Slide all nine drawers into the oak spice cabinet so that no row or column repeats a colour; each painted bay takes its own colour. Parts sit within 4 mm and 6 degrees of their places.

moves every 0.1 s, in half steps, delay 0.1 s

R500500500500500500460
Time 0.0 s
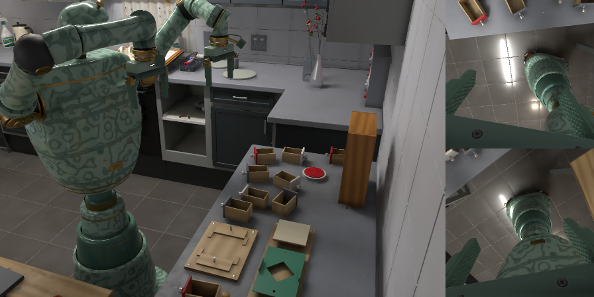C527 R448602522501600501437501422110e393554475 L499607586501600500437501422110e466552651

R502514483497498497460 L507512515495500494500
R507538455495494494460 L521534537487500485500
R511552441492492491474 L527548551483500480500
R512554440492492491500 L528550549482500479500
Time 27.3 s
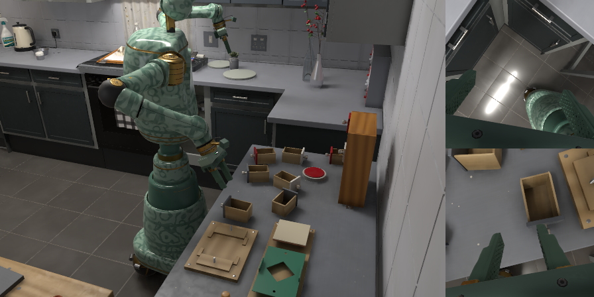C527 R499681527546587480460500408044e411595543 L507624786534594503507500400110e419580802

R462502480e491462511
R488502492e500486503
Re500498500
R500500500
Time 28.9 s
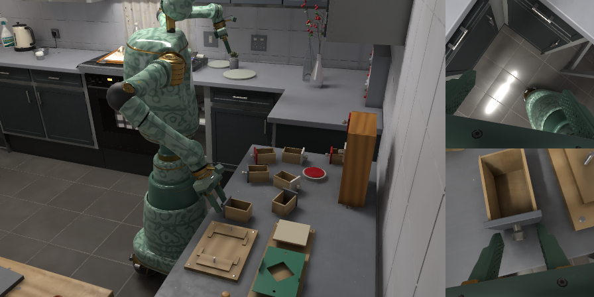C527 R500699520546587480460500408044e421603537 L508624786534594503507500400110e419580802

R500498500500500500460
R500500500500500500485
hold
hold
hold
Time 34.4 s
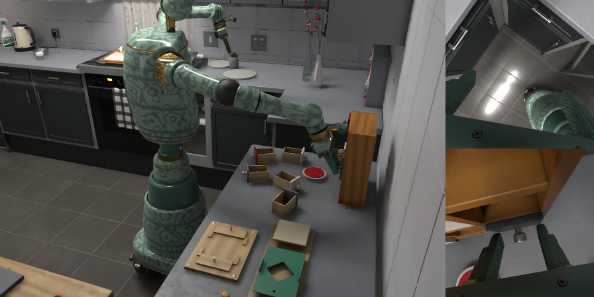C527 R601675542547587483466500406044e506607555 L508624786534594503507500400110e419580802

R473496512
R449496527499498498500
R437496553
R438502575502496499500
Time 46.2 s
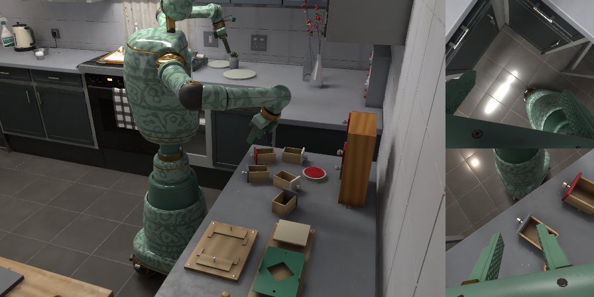C527 R531659572464588531566500575044e482603537 L505624787534594504510500401110e416580801

B508494553
B510493563
B511492569
B511492571
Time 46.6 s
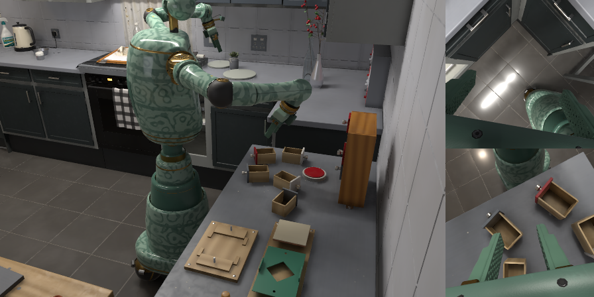C527 R552659588459588524551500586044e508603546 L487624796533594509528500404110e397580794

B511493568
B509493559
B507494548
B505496534
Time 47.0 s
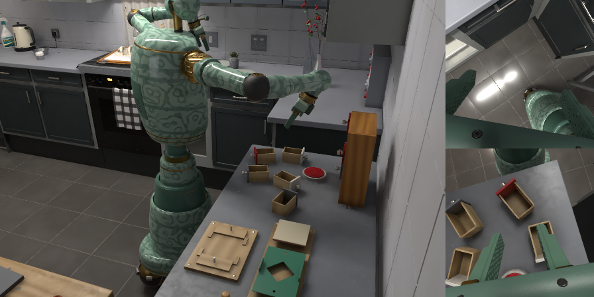C527 R568659608456588516535500594044e534603559 L468624801531594515544500410110e380580783

B503498517
hold
hold
hold
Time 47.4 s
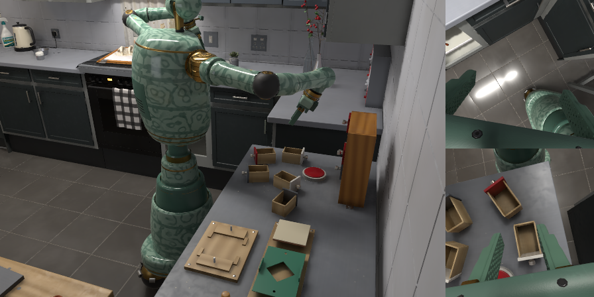C527 R571659612455588515532500595044e538603561 L465624802530594516547500412110e377580781

hold
hold
R520518493
R541540487
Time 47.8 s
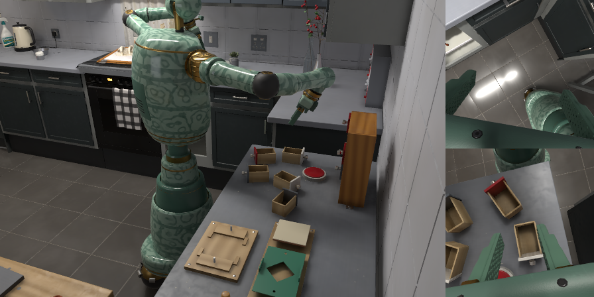C527 R572660611455588515533500595044e538603562 L465624802530594516547500412110e377580781

R556554482
R561558480
R565560477
R563560479
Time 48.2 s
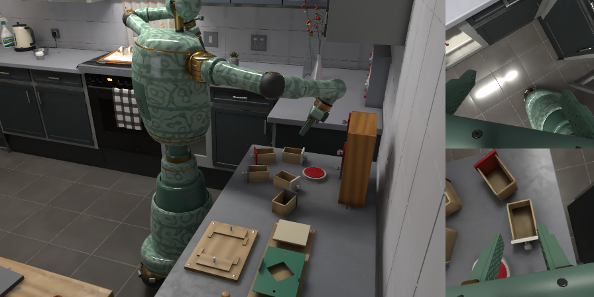C527 R585672607455588515532500595044e546606570 L465624801530594516547500412110e377580781

R554554481
R544544484
R526524491
R510508497500500497500
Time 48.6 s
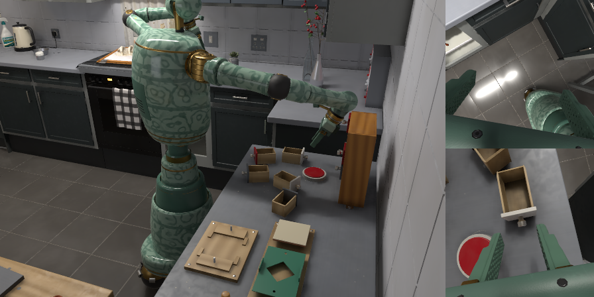C527 R594681604455588515532500595044e552611580 L465624802530594516547500412110e377580781

hold
hold
R484534506499502498500
R469568513
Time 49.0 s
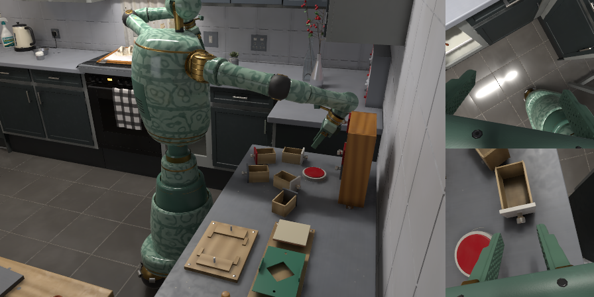C527 R593684604456588515533500594044e551612579 L465624802530594516547500412110e377580781

R469576510
R480564507
R490546503
R494528502
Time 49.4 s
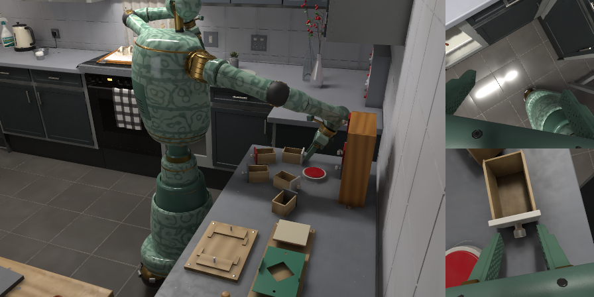C527 R588698606456588515533500594044e550618579 L465624801530594516547500412110e377580781

R497512500
hold
hold
R500498500500500500460
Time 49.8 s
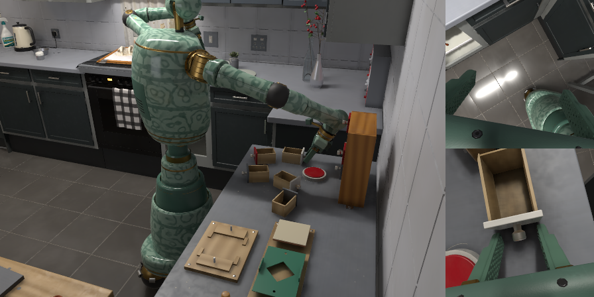C527 R588699606456588515533500594044e550619579 L465624801530594516547500412110e377580781

R500498500500500500460
R500498500500500500470
hold
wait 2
R500478500500498500500
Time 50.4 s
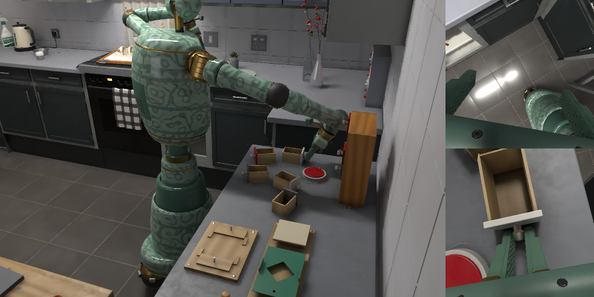C527 R588699606456589515533500594014e550619579 L465624802530594516547500412110e377580781

R499456498499490498500
R498454494498474494500
R497466490499458490500
R499470483500442484500
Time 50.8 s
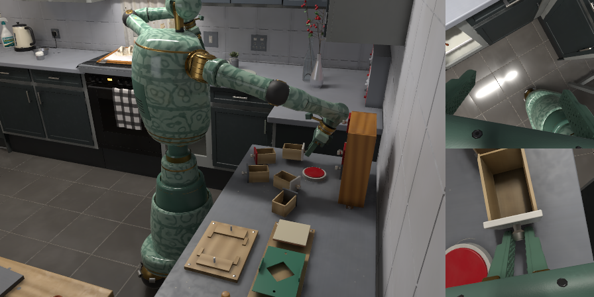C527 R588692605457590509521500598014e549613576 L465624801530594516547500412110e377580781

R499468477500432479500
R495466473502428475500
R494468471507426474500
R493472470511424475500
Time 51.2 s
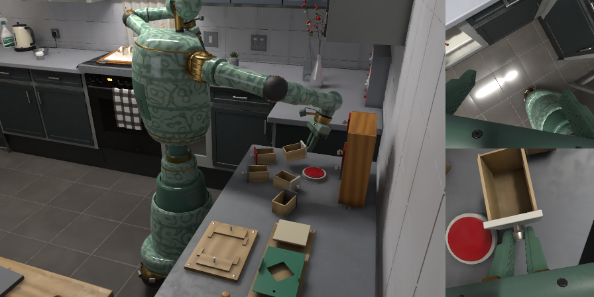C527 R587685600474596492471500596014e543608567 L465624802530594516547500412110e377580781

R492474468513426478500
R490474469516426484500
R489476468514424488500
R487476469510424494500
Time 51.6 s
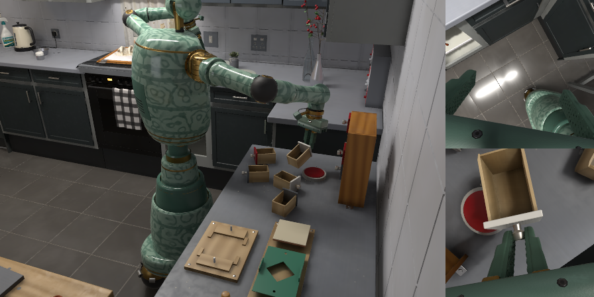C527 R586680594493599492424500565014e532605556 L465624801530594516547500412110e377580781

R486478467506424498500
R483478464498424501500
R484478462491424502500
R485480460484424500500
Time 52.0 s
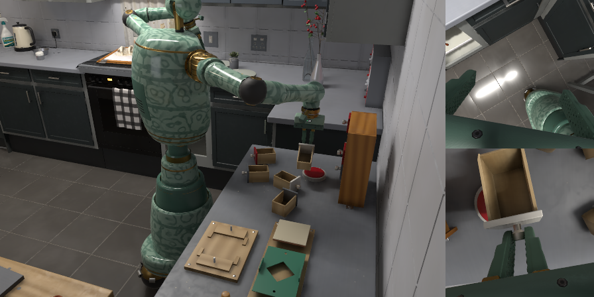C527 R583675586499600492401501515014e524604551 L465624801530594516547500412110e377580781

R487480459477424498500
R488478458471424493500e466500481
R489478459467424489500e457500476
R492476460466424481500e440498472
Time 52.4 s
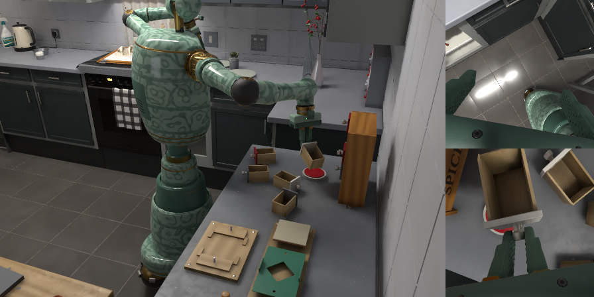C527 R580671578512597477409501459014e516604546 L465624801530594516547500412110e377581781

R495476463467426476500e425496469
R495478465471430472500
R495478473478436471500
R496482480485446476500
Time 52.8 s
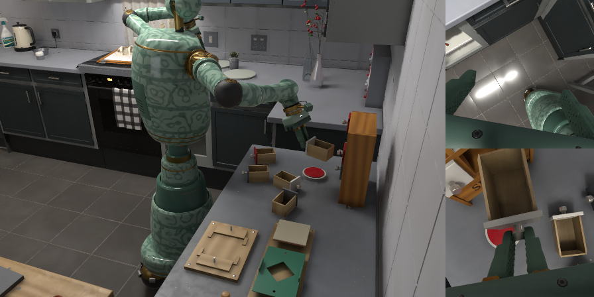C527 R579666570543585470442501418014e498603541 L465624801530594516547500412110e377580781

R496486485490456482500e424500490
R498492491497474490500e452504496
R499496496e482502500
Re498504501
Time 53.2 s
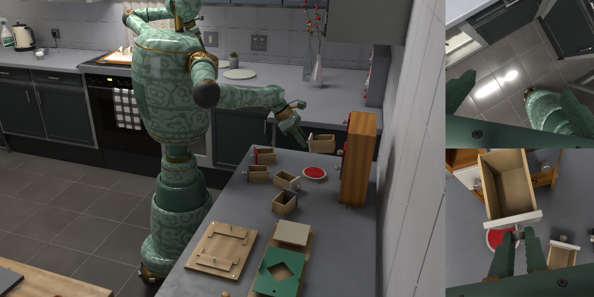C527 R578663567560578479466500406014e488602539 L465624801530594516547500412110e377580781

hold
hold
R525500489500498500500
R550500482
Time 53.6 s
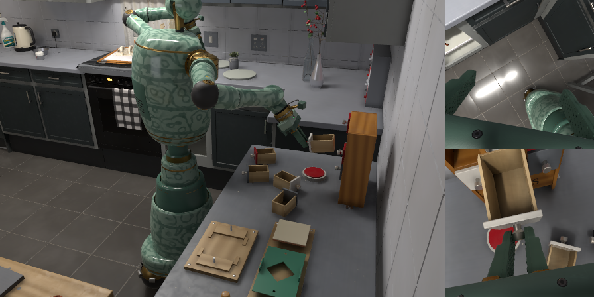C527 R578663567559578479466501406014e489603540 L465624801530594516547500412110e377580781

R550502482
R534504487
R520504493
R513502494501500502500
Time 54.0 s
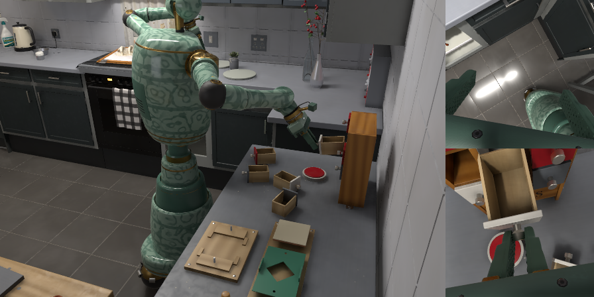C527 R588664564559578480467500406014e495603540 L465624801530594516547500412110e377580781

R516494494503500510500
R522484492506500516500
R529480488505500519500
R538480486505500519500
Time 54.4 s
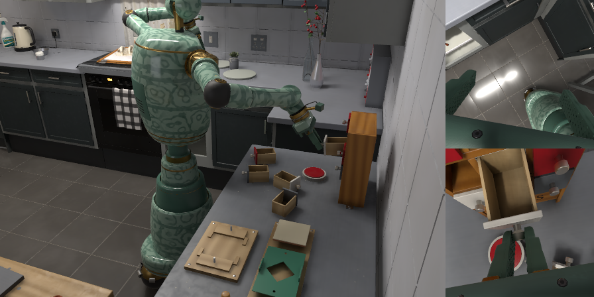C527 R592662562553583482467501406014e500602541 L465624801530594516547500412110e377580781

R548486483504500515500
R554492481504500507500
R547496484
R534498487500500500500
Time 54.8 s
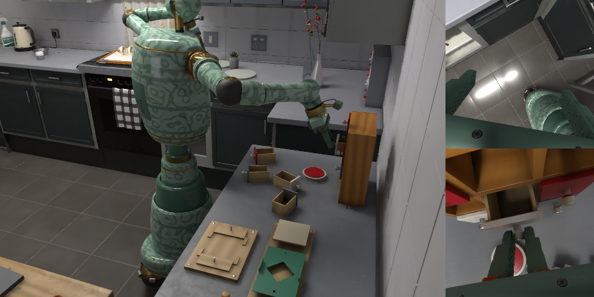C527 R602660558545588485467501406014e510602544 L465624801530594516547500412110e377580781

R522498492
R516498494
hold
hold
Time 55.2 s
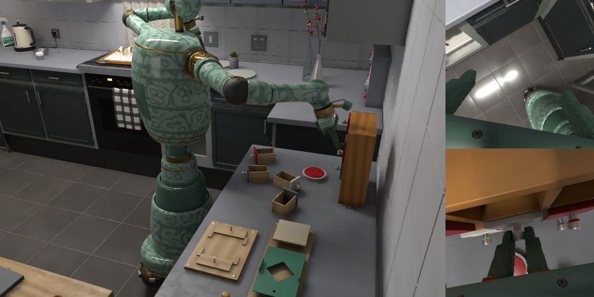C527 R606660557544589485467501406014e513602545 L465624802531594516547500412110e377580781

hold
R505500496499500498522
R503500497499500498530
hold
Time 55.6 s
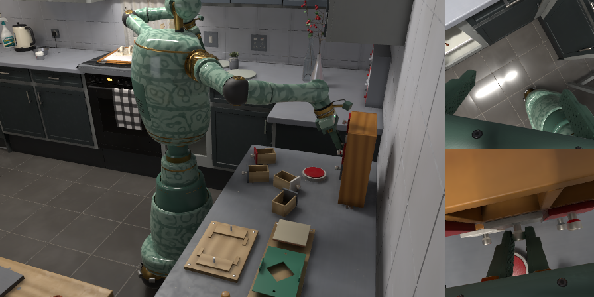C527 R607660557544588485467501406044e513602545 L465624802530594516547500412110e377580781

hold
hold
R494498502
R471496509
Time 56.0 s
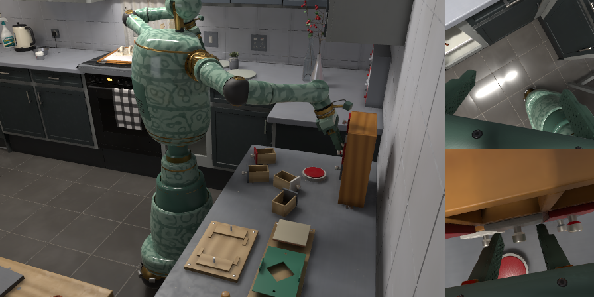C527 R606660557545588485467501406044e513602545 L465624802530594516547500412110e377580781

R448494515500502500500e462502485
R449494514501518502500e470506489
R464496507503538503500e496504498
R473500502501556504500
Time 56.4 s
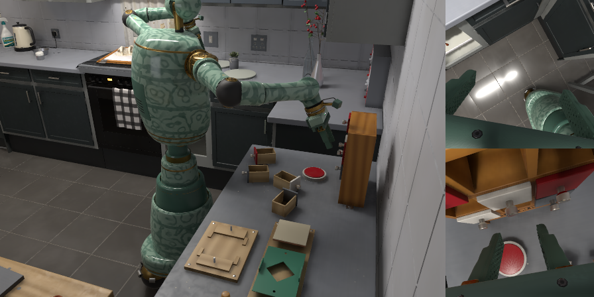C527 R597659560542589480455501411044e508603543 L464624801530594516547500412110e377580781

R472502500501566504500
R467504498504572505500
R465502498504576505500
R463504500504578505500
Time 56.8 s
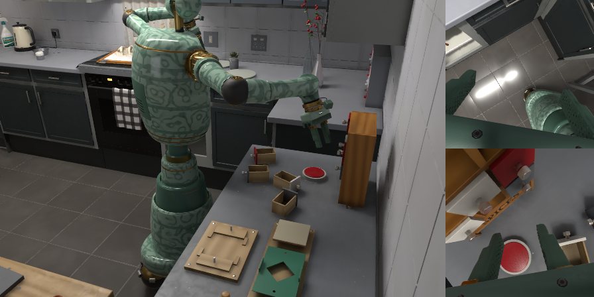C527 R590659559524590465416501445044e514602545 L465624801530594516547500412110e377580781

R463506500504578502500
R463508497504578502500
R465508498504578502500
R465508498506578501500
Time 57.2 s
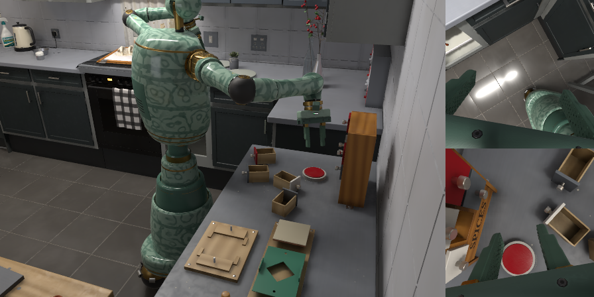C527 R582661559501592460400501500044e519602548 L465624801530594516547500412110e377580781

R466510500504578499500
R466510500504578499500
R467512501504578499500
R469512500505578496500e496506495
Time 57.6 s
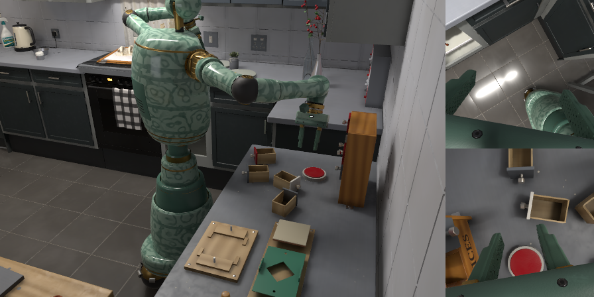C527 R575663559481593470416500555044e520602548 L465624802530594516547500412110e377580781

R470512499505578496500e489508493
R472514497503578497500e486508493 Le498504501
R476514496502578496500
R481516493502578496500
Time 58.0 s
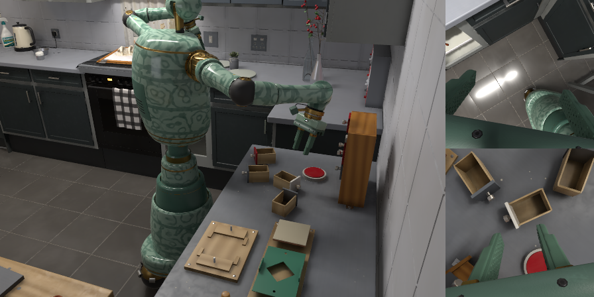C527 R570666559471595487460501592044e517604547 L465624802530594516547500412110e377581781

R482518491502578496500
R488518489501578494500
R494518487499576493500
R497520484498576494500e474516491 Le500500500
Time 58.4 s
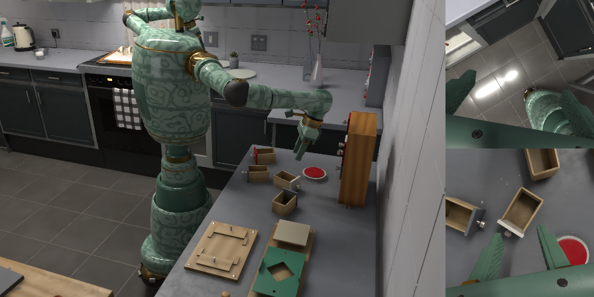C527 R567671557472596504516500599044e512604545 L465624801530594516547500412110e377581781

R502518483498576494500
R506516485499570496500
R507514484497560497500
R512516480497546497500
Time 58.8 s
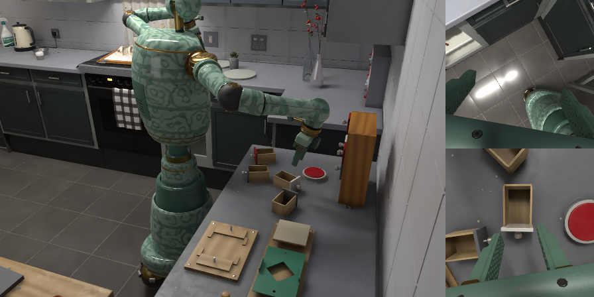C527 R568674553480597516563500578044e508607544 L465624801530594516547500412110e377581781

R515522472497534497500
R525530458499518498500
R530532452
R521520466
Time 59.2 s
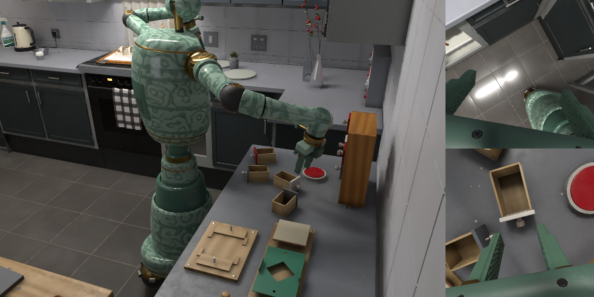C527 R573680545483597518574500567044e513607545 L465624801530594516547500412110e377581781

hold
R499500498
hold
R498506501
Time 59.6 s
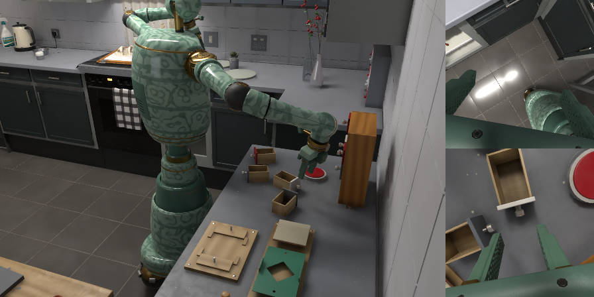C527 R573681544484597518574500567044e515607546 L465624802530594516547500412110e377581781

R492534512500496500500e498508501
R484564524500494500500
R484572521
R489564512500498500500e520494509
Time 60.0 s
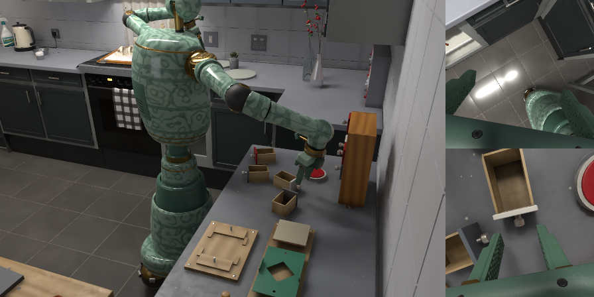C527 R571692547483597517572500569044e516609547 L465624801530594516547500412110e377581781

R494544505e522492510
R496526501
R500510500
R500504500499500498500
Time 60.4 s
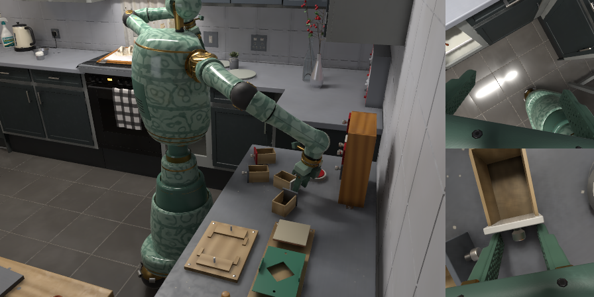C527 R570699548483597517572500570044e519608548 L465624801530594516547500412110e377581781

R500500500
R500498500500500500460
R500498500500500500460
R500500500500500500460
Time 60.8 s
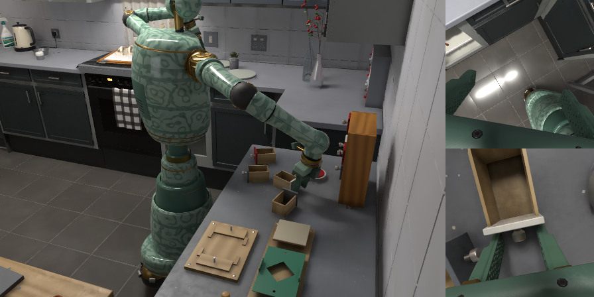C527 R570699548483597517572500570015e519608548 L465624801530594516547500412110e377581781

R499500498500500500485
hold
hold
R500500500
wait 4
R498472501
R498442504500498500500
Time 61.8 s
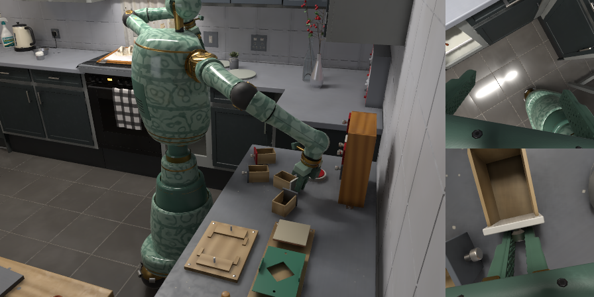C527 R570699548483597517572500570014e518608547 L465624801530594516547500412110e377581781

R493428516501492502500e467488483
R487432532501480502500e473486486
R483444545501464502500
R480454554503448503500
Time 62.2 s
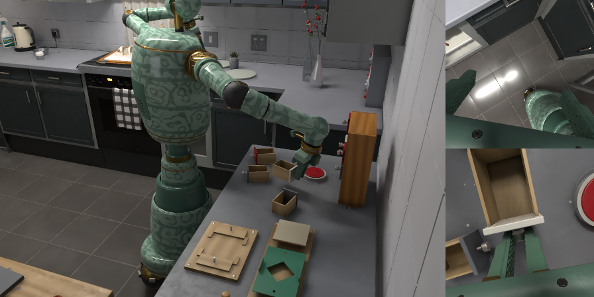C527 R569685552482597515564500577014e511605544 L465624801530594516547500412110e377580781

R474462563504436505500
R472466570502428506500
R472464576501426504500
R476464577501424504500
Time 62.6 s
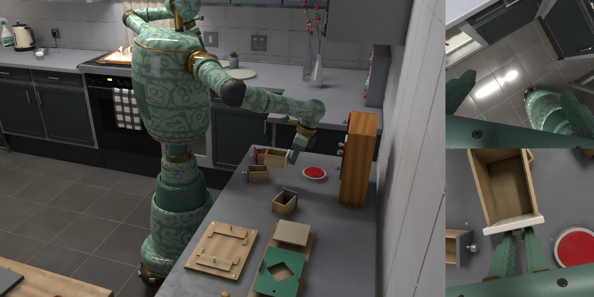C527 R564677566474596505521501598014e511603545 L465624801530594516547500412110e377580781

R480464579502424506500
R484466578499424506500
R487464578499424506500
R490464579499424506500
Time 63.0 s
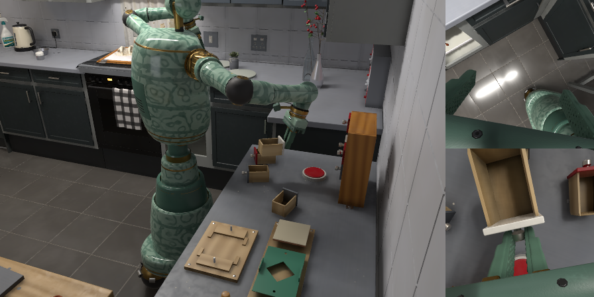C527 R560669583473596489465501594014e519602548 L465624801530594516547500412110e377580781

R493464576498424504500
R496462576498424504500
R500462578498426504500
R506462579497426503500
